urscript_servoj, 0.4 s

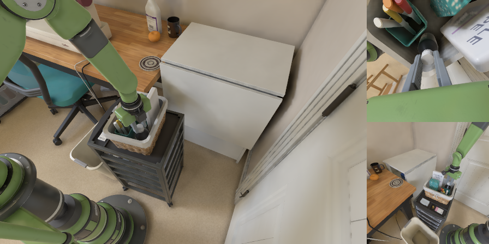R joints 21 52 111 -5 20 82, 353 -137 80, 0 0 -100, 95 -32 0, 26. Camera 65 -450 679, 52 24 -82, 42 -91 0
servoj([0.3722, 0.9025, 1.9459, -0.0810, 0.3436, 1.4340])
rq_move(191)

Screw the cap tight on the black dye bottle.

servoj([0.3717, 0.9015, 1.9492, -0.0851, 0.3359, 1.6451])
rq_move(229)
